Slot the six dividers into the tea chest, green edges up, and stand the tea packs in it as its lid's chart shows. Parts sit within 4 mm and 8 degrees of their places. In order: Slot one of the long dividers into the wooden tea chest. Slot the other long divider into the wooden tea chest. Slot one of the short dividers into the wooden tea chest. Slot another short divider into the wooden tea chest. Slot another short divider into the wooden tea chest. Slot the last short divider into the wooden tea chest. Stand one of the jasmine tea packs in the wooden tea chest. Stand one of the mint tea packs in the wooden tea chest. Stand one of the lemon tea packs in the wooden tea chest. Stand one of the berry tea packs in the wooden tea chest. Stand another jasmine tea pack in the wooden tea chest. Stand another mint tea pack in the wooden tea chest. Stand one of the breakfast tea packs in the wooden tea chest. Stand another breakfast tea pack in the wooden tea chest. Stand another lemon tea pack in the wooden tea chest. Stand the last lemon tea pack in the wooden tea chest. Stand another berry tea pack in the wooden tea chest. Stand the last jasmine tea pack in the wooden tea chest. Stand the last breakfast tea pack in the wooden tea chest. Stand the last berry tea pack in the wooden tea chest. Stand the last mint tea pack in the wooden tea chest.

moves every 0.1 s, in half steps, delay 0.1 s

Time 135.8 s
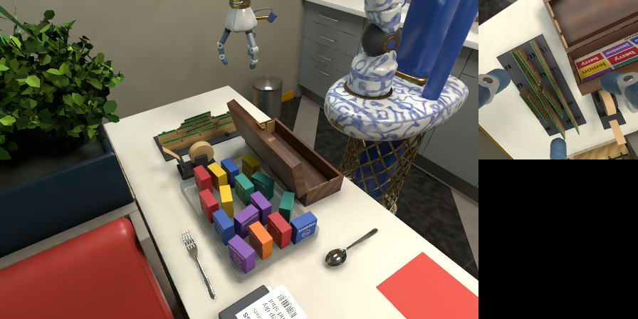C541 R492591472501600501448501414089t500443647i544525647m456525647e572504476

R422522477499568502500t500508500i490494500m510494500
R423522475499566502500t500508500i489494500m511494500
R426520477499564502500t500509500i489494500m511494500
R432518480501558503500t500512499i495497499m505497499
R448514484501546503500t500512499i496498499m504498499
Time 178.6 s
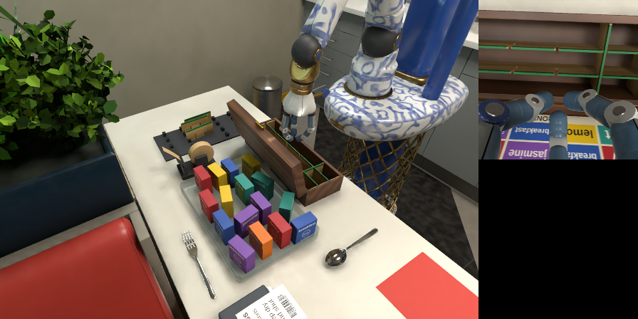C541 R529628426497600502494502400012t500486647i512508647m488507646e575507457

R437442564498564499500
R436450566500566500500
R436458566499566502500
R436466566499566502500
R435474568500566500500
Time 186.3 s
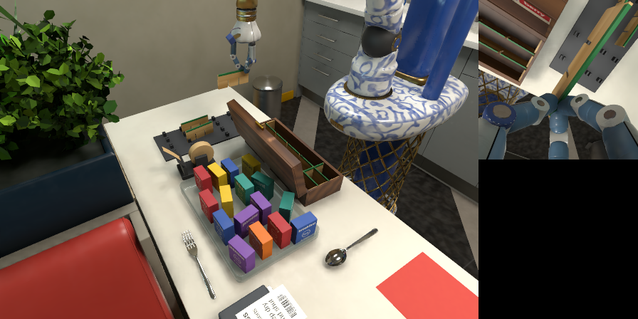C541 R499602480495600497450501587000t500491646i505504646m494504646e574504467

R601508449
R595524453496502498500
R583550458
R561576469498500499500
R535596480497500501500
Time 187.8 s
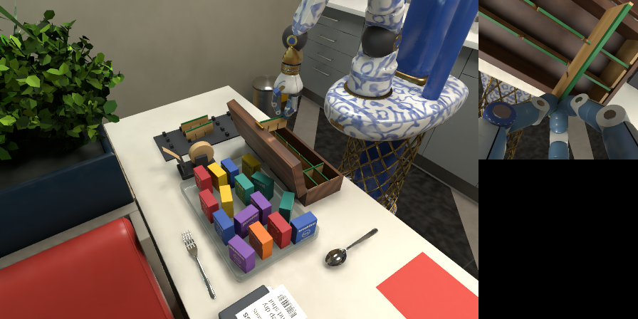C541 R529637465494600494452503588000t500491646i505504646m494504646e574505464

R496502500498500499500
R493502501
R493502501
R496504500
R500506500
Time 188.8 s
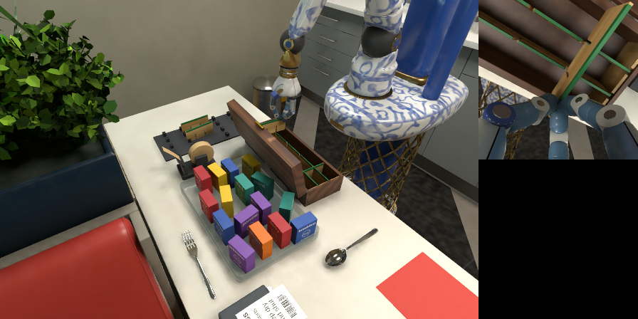C541 R528640465494600493452503587000t500491646i505504646m494504646e571507463

R502508501
R498510499499500497500
R496508498504498493500
R495504497505498491500
R495504497506500492500
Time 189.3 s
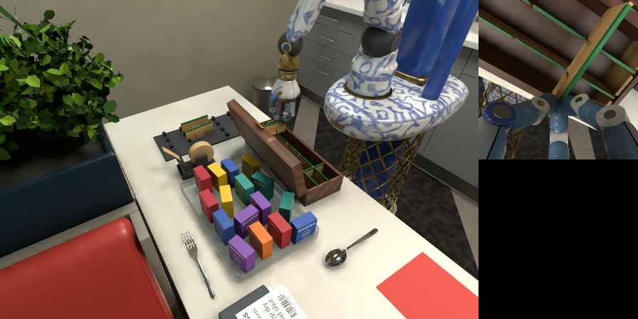C541 R528642465497600494451504587000t500491646i505504646m494504646e568508462

R496504500
R498506499501500498500
R500508500
R500508500
R500506500
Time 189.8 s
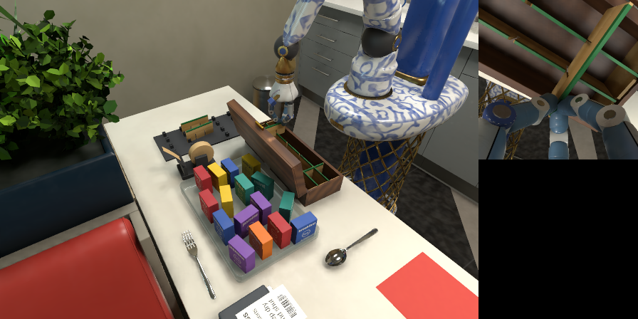C541 R527644465500600496451504587000t500491646i505504646m494504646e566510458

R500506500
R500506500
R500508500
R500508500
R500508500
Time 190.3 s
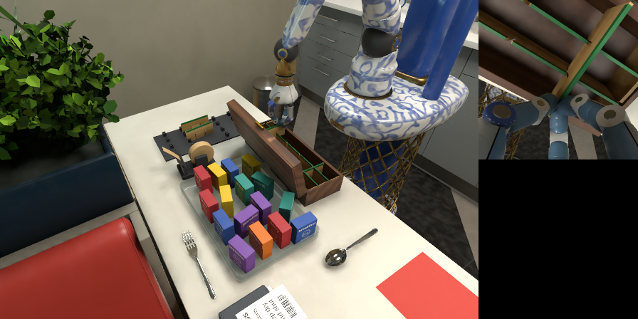C541 R527646464500600496451504587000t500491646i505504646m494504646e564511458

R500506500
R500506500
R500506500
R500506500
R500508500
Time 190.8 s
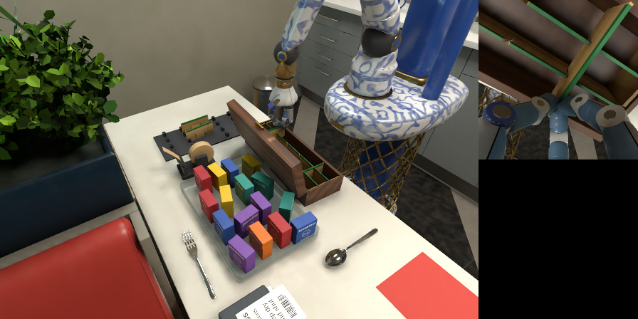C541 R527648464500600496451504587000t500491646i505504646m494504646e562512458

R500508500
R500506500
hold
hold
hold
R500498500t500511494i487492491m513492491
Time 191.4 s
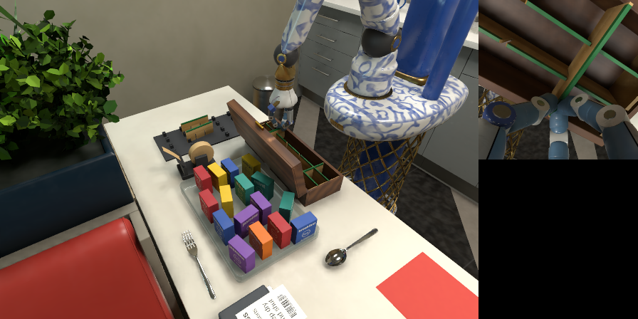C541 R527649464500600496451504587000t500491646i505504646m494504646e561513458

R500496500t500501500i499500500m501500500
Rt500499500i501500500m499500500
R500498500t500499500i501500500m499500500
R500496500t500498499i502500499m499500499
R500490500t500498499i502501499m498501499
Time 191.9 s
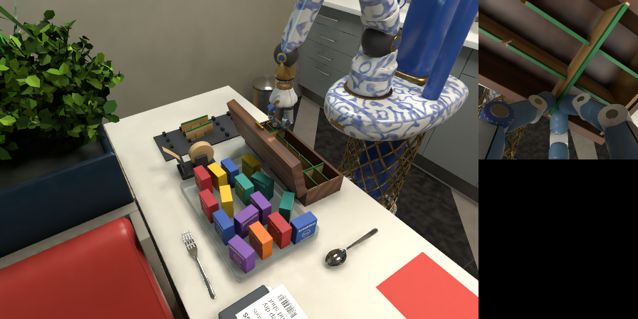C541 R527649464500600496451504587004t500488647i506506646m492505647e561513458

R500476500t500498499
R495462502i502501500
R473448508i503501500m498501500
R447440515i503501501m498501501
R428436521503500499500i503500501
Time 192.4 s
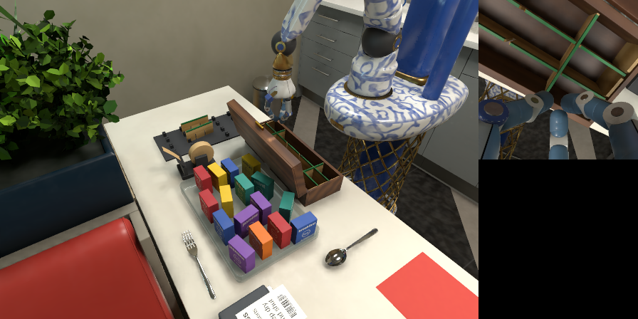C541 R523639466500600496451504587009t500486646i509507645m490507646e567509459

R415434523
R407440526503498499500m499500500
R402450528
R397464529
R393478532502500501500
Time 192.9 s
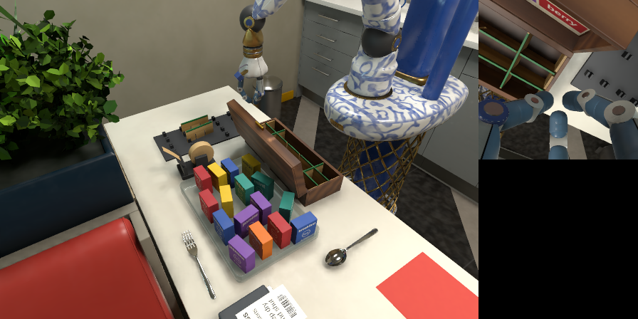C541 R500624472501600497451503587011t500486646i512507646m488507646e564511459

R391492531
R391504531501498503500
R392518529501498503500
R394530530
R399544528501498503500
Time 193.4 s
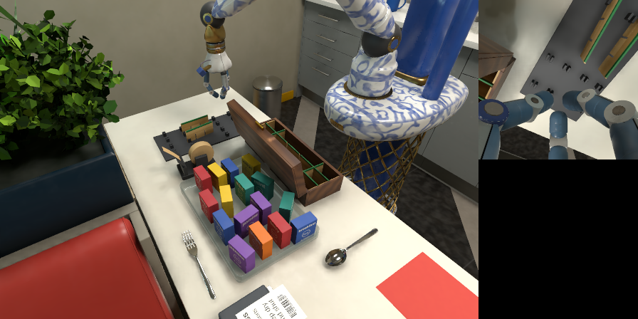C541 R472624480501600499450502587011t500486646i512507646m488507646e544525460

R405552527
R411558523
R421558522501500503500
R444552516
R471540507
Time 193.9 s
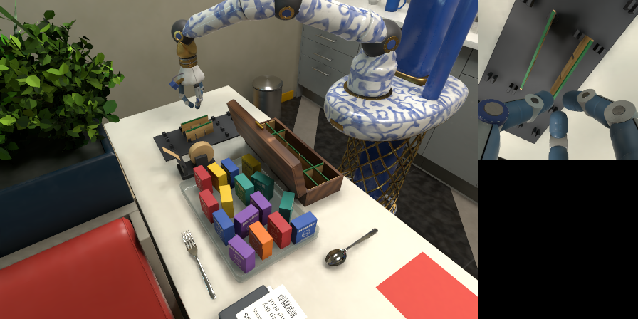C541 R449638487502600500449501586011t500486646i512507646m488507646e525550468

R487522502500500504500
hold
hold
hold
R500514500t500496500i504502500m496502500
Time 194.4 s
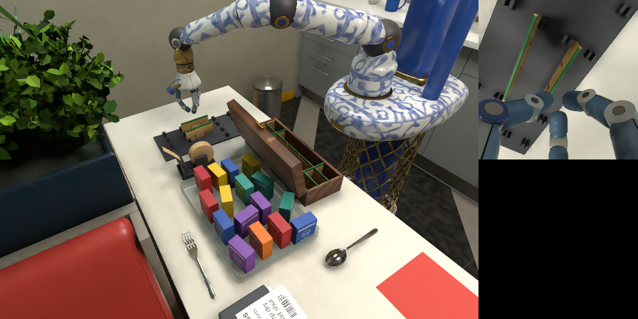C541 R446642488500600500449500586011t500486646i512507646m488507646e522556471

R498530499
R496538500
R496536500
R500532500
R500528500
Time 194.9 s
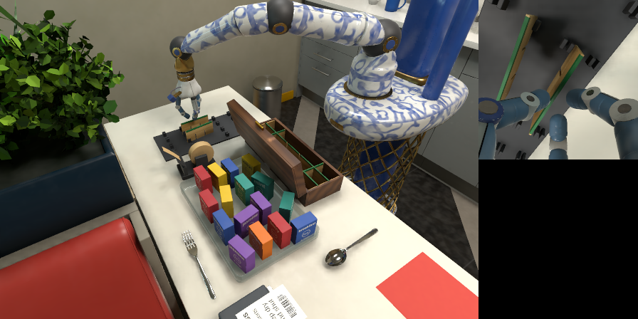C541 R445650488500600500449500586020t500482646i515509646m484509646e521560471

R500516500
hold
hold
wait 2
Rt500504500i496498500m504498500
hold
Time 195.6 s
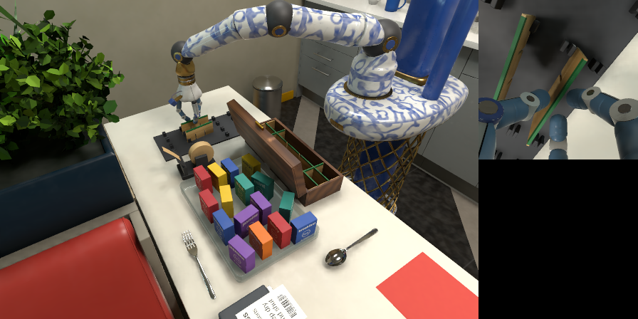C541 R445653488500600500449500586020t500482646i515509646m484509646e520562471

R500500500t500504500i496498500m504498500
Rt500504500i496498500m504497500
Rt500504500i496498500m504497500
Rt500504500i496498500m504497500
Rt500499500i495497500m505497500
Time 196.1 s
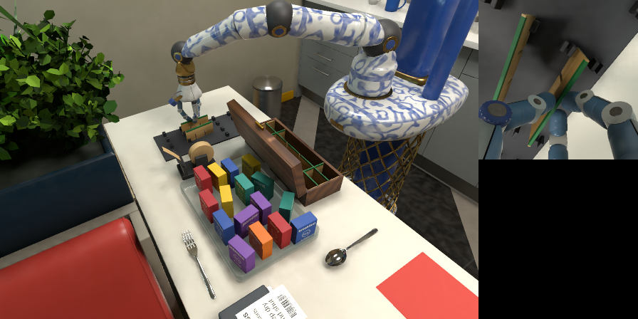C541 R445653488500600500449500586007t500489646i510506647m490506647e520562471

Ri495497500m500500499
Rt500501499i497498499m501499499
Rt500510496i491494493m510494493
Rt500518491i482489485m520488486
Rt500522488i476485480m526485480
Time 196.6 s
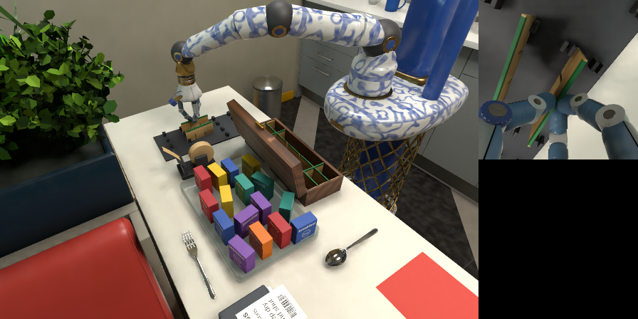C541 R445653488500600500449500586001t500489646i505504646m493504646e520562471

R500490500t500520488i477486480
R500472500
R505450496500492500500
R513432493500476500500i477486481e519452485
R521414486499460502500
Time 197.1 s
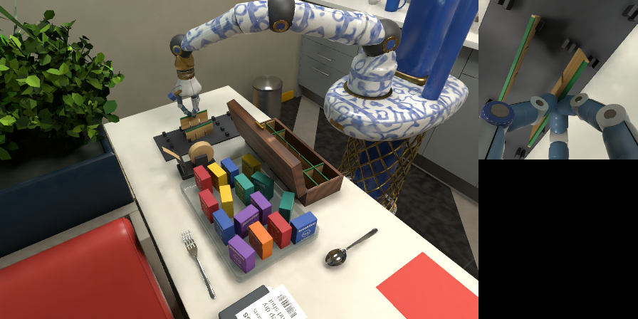C541 R446645487500600500446500584000t500491646i505504645m495504645e522559471

R528400481499448502500
R533394481500440500500
R534392479500436500500
R539396473500432500500
R548404469503430499500
